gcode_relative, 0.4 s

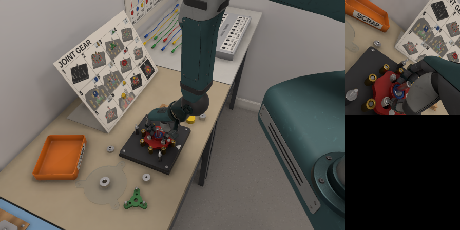R 392 358 54, 2 2 -100, 70 71 2, 30, tips 15 26 123, 23 72 125, 6 71 124. Base. Camera -177 401 733, 69 -11 -72, -15 -99 1

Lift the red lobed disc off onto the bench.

G91 G1 X0.1 Y0.4 Z7.3 A0.0 B0.0 C0.0 S14.6
M100 (thumb) -0.8 1.7 -0.1
M100 (index) -0.3 -3.6 -0.7
M100 (middle) 0.0 -3.6 0.0
